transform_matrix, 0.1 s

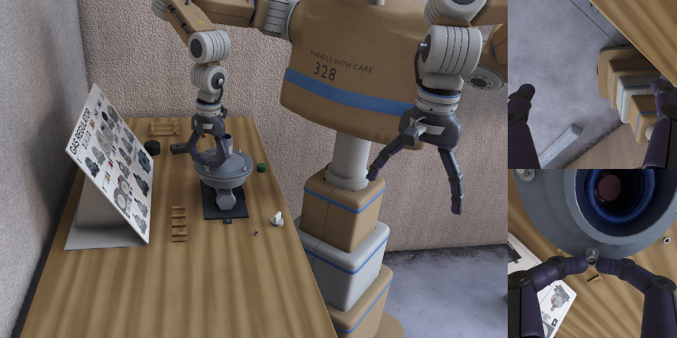R 345 -234 136, 3 1 -100, -19 98 1, 7, tips 0 -13 130, 0 11 130. L 398 294 321, 0 0 -100, 0 -100 0, 126, tips 0 75 146, 0 -74 147. Base. Camera 1083 472 714, -69 -52 -49, -62 78 5
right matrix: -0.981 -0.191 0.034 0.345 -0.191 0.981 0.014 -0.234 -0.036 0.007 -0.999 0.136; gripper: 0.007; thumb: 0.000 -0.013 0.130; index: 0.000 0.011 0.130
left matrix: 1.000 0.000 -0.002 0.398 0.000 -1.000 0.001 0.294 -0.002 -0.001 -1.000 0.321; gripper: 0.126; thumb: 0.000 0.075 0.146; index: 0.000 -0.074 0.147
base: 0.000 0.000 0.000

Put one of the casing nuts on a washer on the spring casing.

right matrix: -0.981 -0.191 0.036 0.346 -0.191 0.982 0.015 -0.234 -0.038 0.008 -0.999 0.131; gripper: 0.000; thumb: 0.000 -0.008 0.127; index: 0.000 0.004 0.127
left matrix: 1.000 0.000 -0.003 0.398 0.000 -1.000 0.000 0.294 -0.003 0.000 -1.000 0.321
